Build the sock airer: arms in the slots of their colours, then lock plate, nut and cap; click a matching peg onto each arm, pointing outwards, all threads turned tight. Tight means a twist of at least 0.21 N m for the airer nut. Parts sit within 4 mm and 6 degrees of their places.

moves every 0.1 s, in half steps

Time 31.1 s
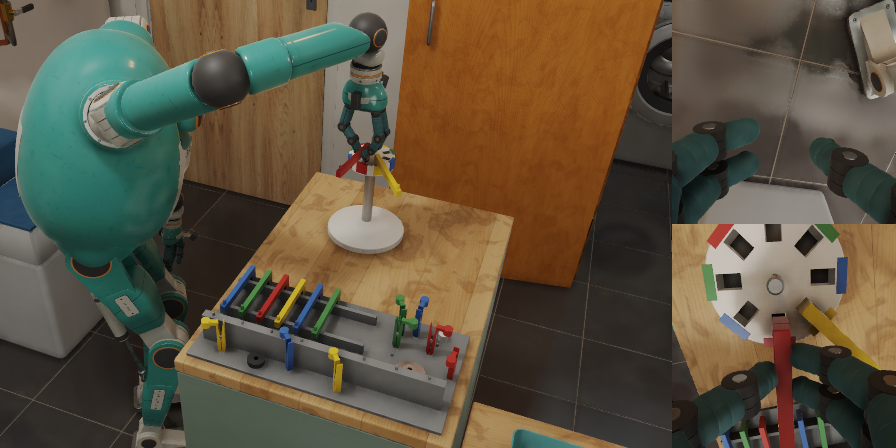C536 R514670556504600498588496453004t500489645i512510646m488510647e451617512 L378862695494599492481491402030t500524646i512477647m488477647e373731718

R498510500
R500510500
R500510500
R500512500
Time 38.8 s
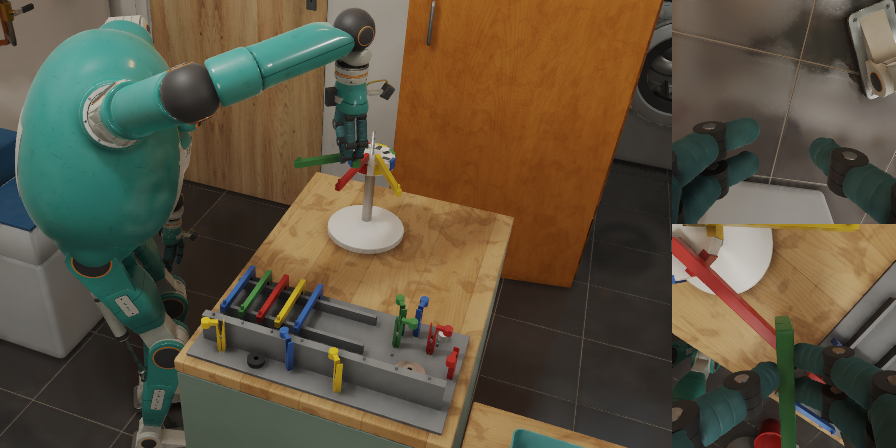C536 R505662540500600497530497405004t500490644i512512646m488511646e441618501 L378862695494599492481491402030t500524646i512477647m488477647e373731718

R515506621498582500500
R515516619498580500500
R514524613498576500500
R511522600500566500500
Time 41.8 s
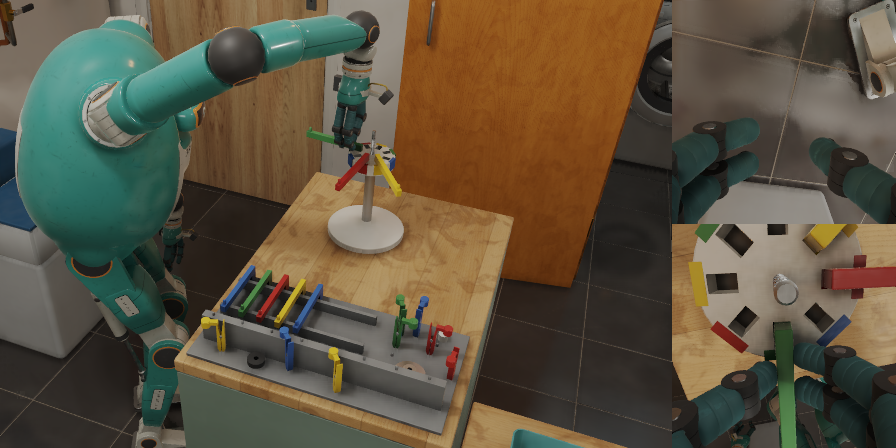C536 R508676574497600494454494411007t500488645i512513646m488513647e456612525 L378862695494599492481491402030t500524646i512477647m488477647e373731718

Rt500497499i500503499m500503499
Ri500503500
Ri500501500
Rt500497501
Ri500501501m500501501
Rt500497501
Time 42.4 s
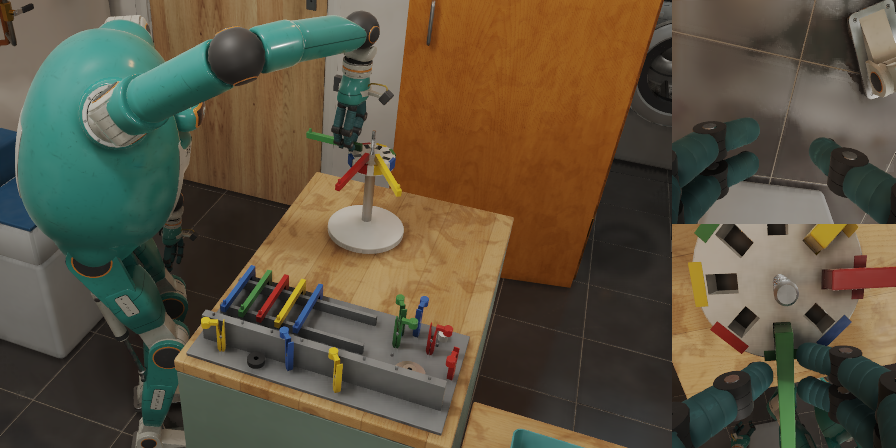C536 R508676574497600494454494411014t500484645i512516646m488516646e456612525 L378862695494599492481491402030t500524646i512477647m488477647e373731718

R500490500
R500476500
R495460483500488500500
R487450451500466500500
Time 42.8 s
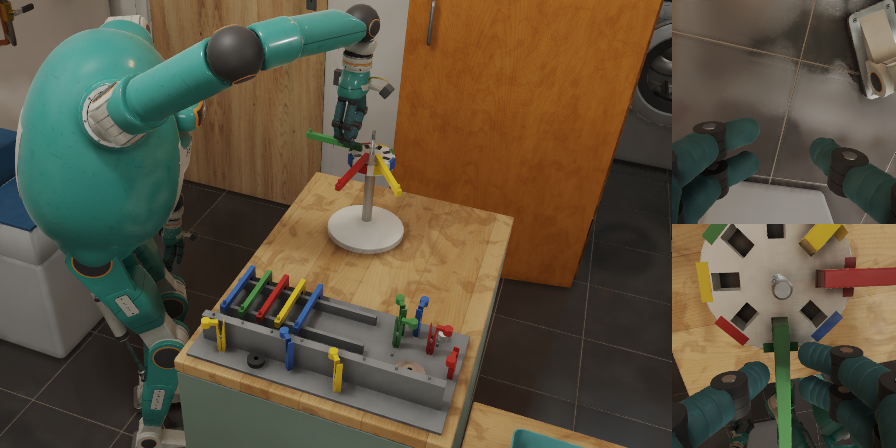C536 R508672573497600494457494410017t500483645i512517647m488516647e455611524 L378862695494599492481491402030t500524646i512477647m488477647e373731718

R480454420502446500500e457500439
R474470399504432499500e448512422
R472488387504424499500e444526414
R474500385502422500500
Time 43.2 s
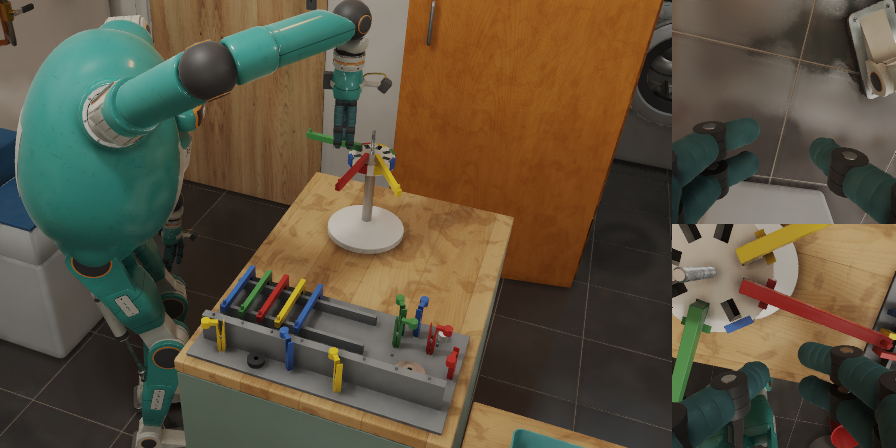C536 R504665553500600496502496400017t500483645i512517647m488516647e445614508 L378862695494599492481491402030t500524646i512477647m488477647e373731718

R474506385502422500500
R472520387502422502500
R472528389502422502500
R473540393502426502500
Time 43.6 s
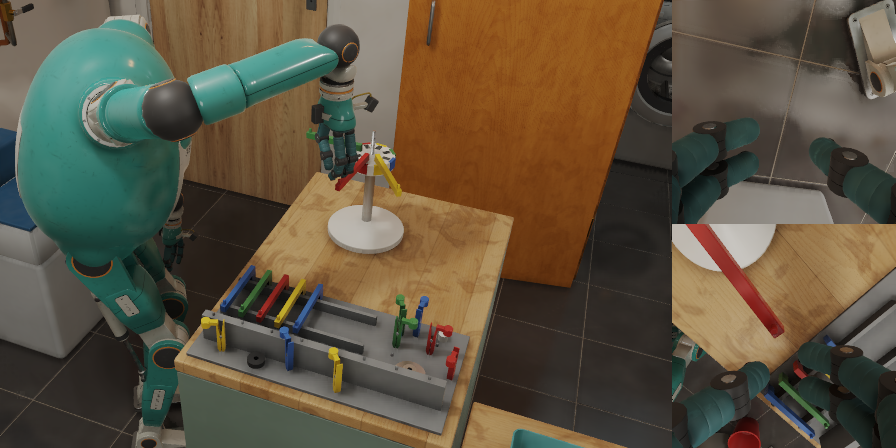C536 R498668528501600498556498417017t500483645i512517647m488516647e433623493 L378862695494599492481491402030t500524646i512477647m488477647e373731718

R476552399502430502500
R480566406500436500500
R482580422500444500500
R485592438500456502500
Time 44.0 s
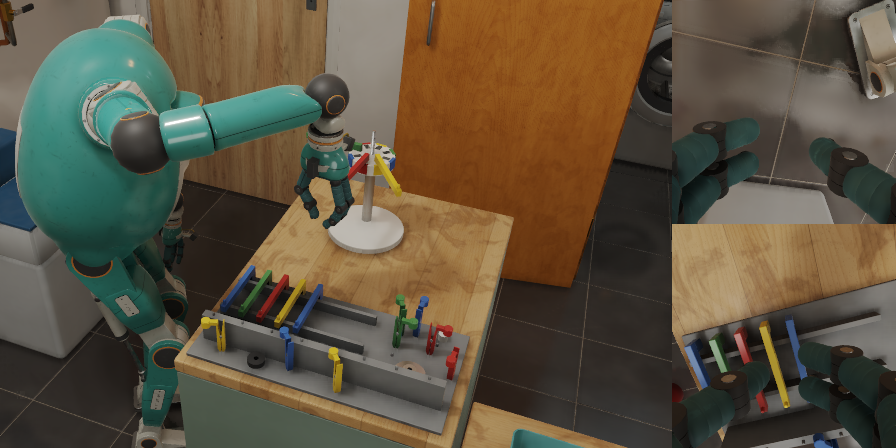C536 R494682508501600500587500451017t500483645i512517647m488516647e423632484 L378862695494599492481491402030t500524646i512477647m488477647e373731718

R490592457500470500500
R494584475500482500500
R496564489500490500500
R499542496
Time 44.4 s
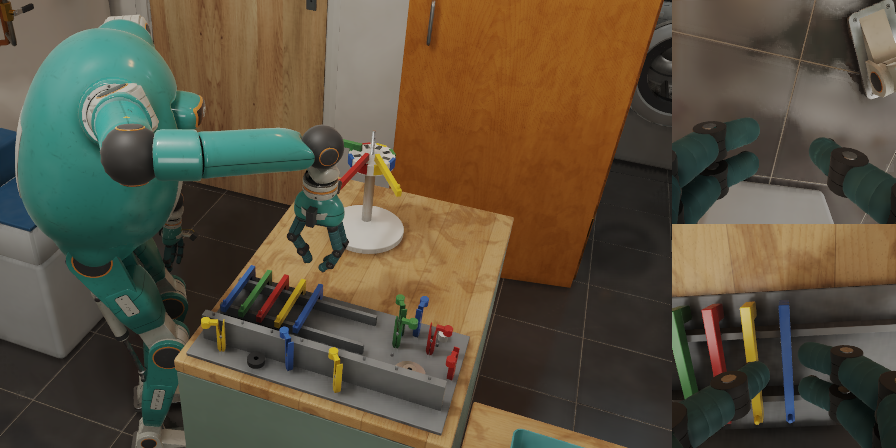C536 R493699502499600500594501466017t500483645i512517647m488516647e420636482 L378862695494599492481491402030t500524646i512477647m488477647e373731718

R500522500
hold
hold
hold
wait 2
